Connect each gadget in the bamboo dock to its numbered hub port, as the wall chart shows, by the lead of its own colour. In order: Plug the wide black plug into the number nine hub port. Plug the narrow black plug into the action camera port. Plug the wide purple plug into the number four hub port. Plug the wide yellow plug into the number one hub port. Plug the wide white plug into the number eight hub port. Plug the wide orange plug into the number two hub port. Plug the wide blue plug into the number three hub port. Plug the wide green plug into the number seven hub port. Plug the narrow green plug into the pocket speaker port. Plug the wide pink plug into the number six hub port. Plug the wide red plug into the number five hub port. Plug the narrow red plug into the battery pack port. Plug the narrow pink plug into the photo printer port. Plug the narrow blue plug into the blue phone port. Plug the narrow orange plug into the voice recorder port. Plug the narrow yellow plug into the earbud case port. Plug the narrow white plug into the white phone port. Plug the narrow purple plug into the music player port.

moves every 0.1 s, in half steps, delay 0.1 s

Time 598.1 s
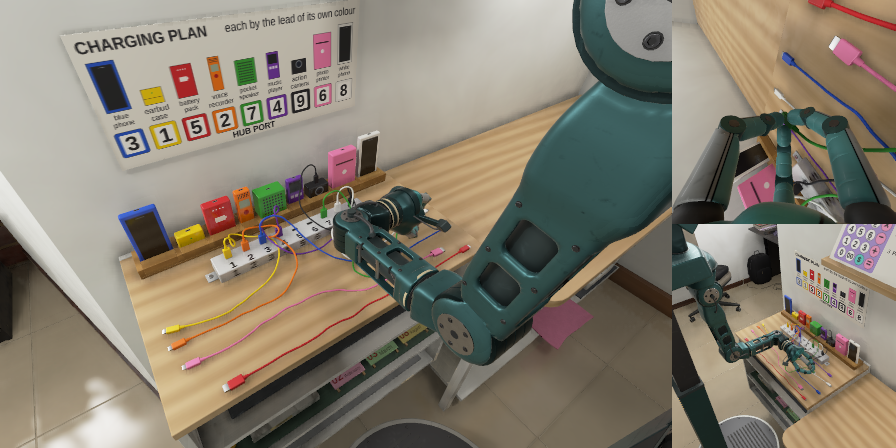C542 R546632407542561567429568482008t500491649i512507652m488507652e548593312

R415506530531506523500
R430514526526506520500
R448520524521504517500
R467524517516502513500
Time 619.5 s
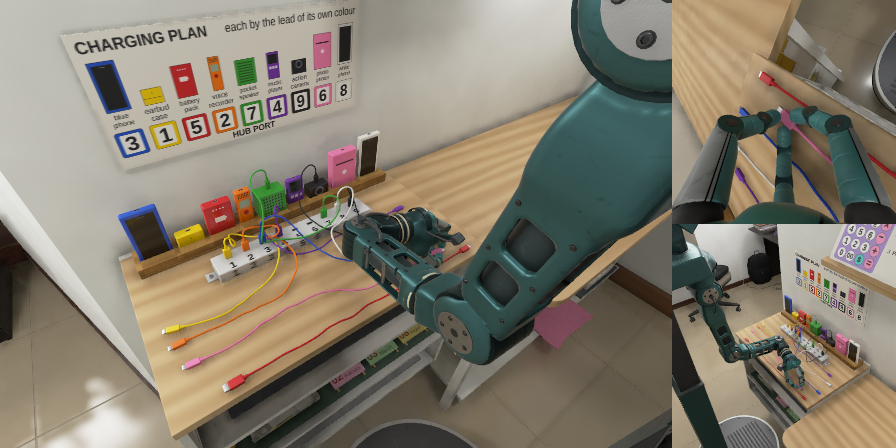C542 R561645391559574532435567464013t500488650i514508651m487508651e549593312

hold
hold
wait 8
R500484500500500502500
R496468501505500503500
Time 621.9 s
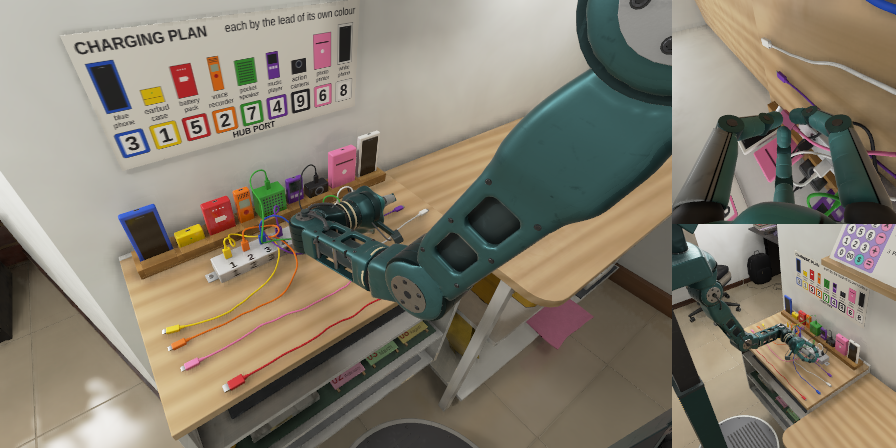C542 R527634414537551578417556503012t500489649i514508651m487508651e533589326

R494518508503498503500
R494512508
R497508505
R497504505
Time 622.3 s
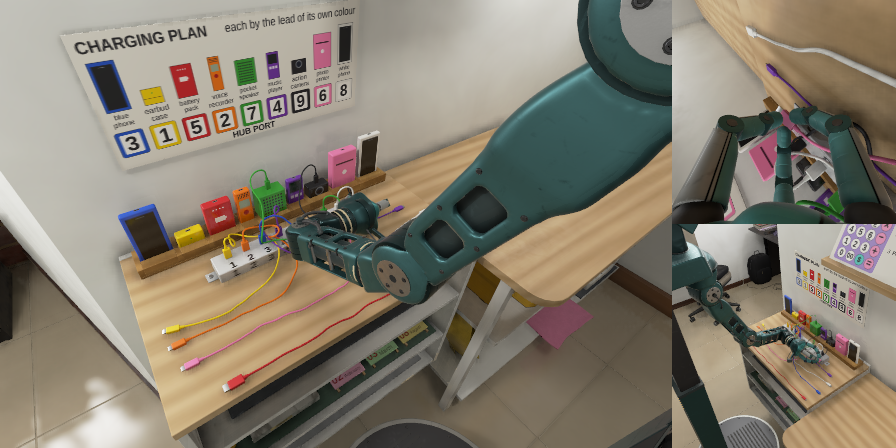C542 R525638416535548580416554505012t500489649i514508651m487508651e530587329

hold
R500500500
hold
hold
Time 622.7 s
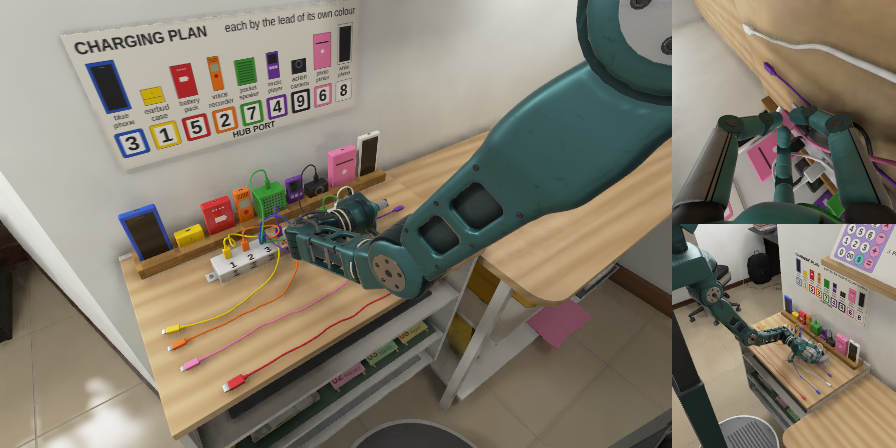C542 R525638417535548580416553505012t500489649i514508651m487508651e529586330

hold
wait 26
R499502502
R497504505
R497504505
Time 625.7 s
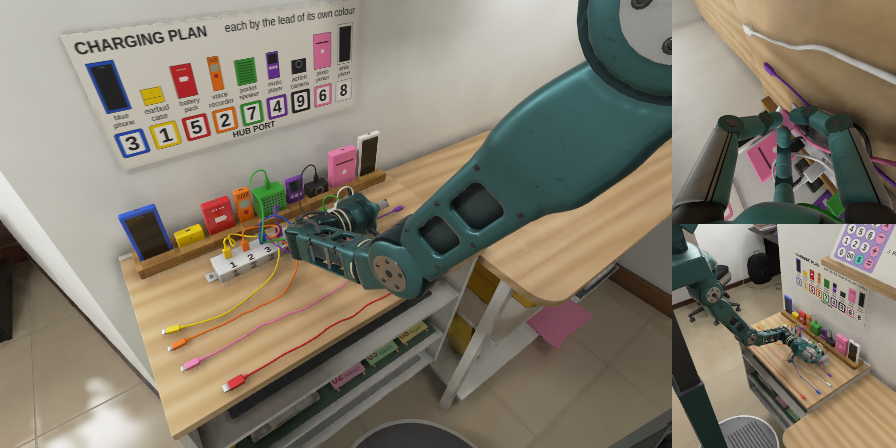C542 R525639417535548580416554504012t500489649i514508651m487508651e529586330

R495504505
R495506505
hold
R497504503
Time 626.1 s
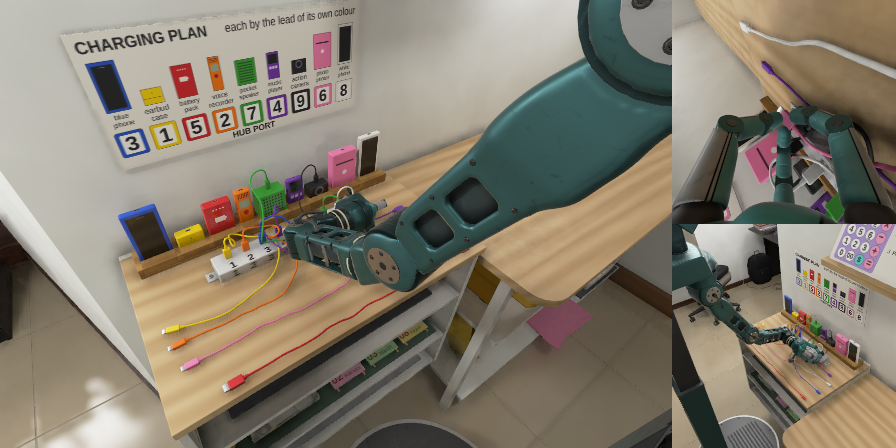C542 R524639418535548580416554505012t500489649i514508651m487507651e527585332

R497504505
hold
Rm506497498
Ri493496497
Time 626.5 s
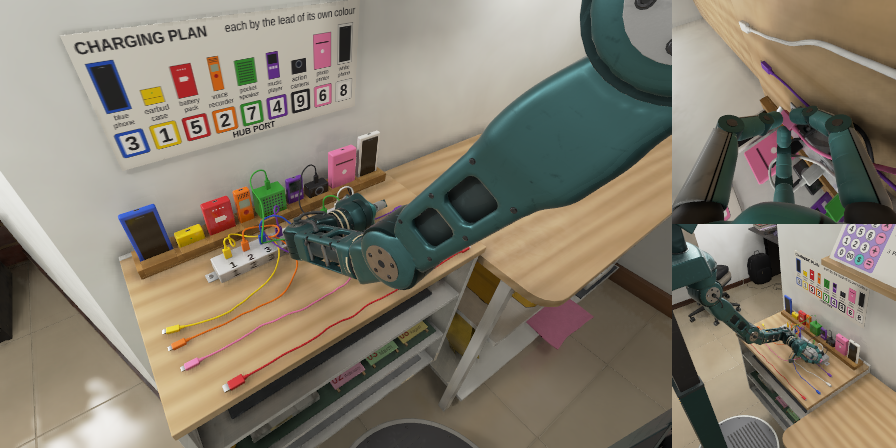C542 R524639418535548580416554505011t500489649i514508651m487507650e527585333

Rt500499501i495497498m504498499
Rt500498501i496498498m503498499
R497506505t500498501i497498499m503499499
Rm502499499
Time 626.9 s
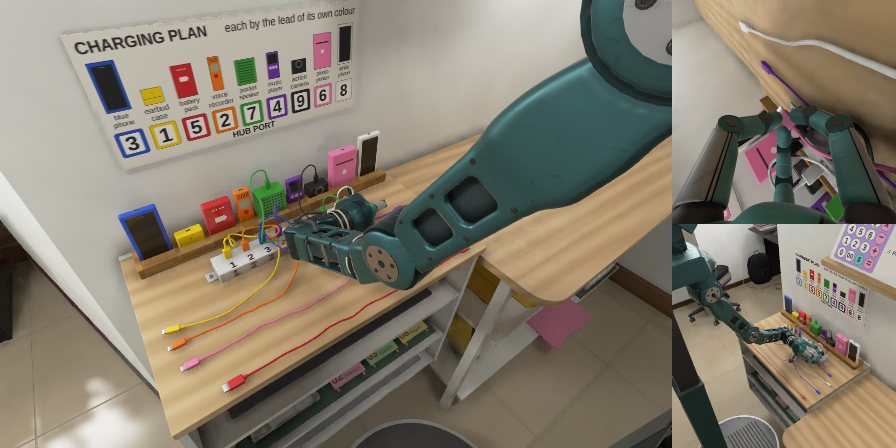C542 R524639418535548580416554505012t500489650i514508651m487508651e527585333

R497506505t500499501i498499500
Rt500499501m502499500
hold
hold
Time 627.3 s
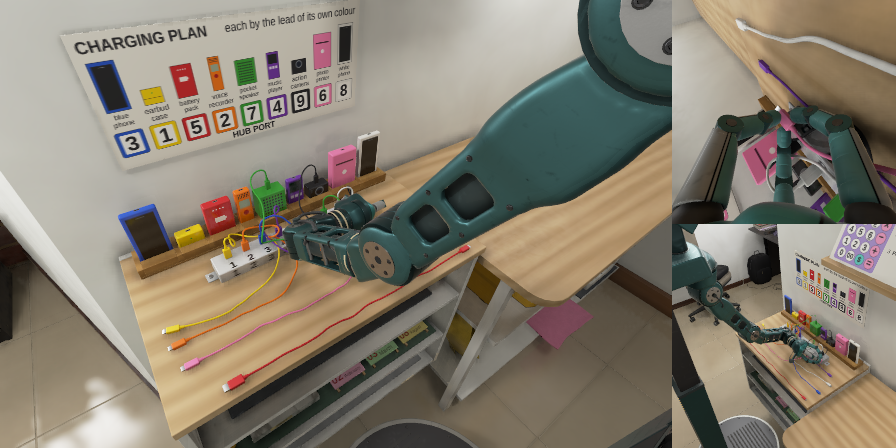C542 R524640418535548580416554505014t500487651i515509652m487508651e526584334

hold
R499502502
hold
hold
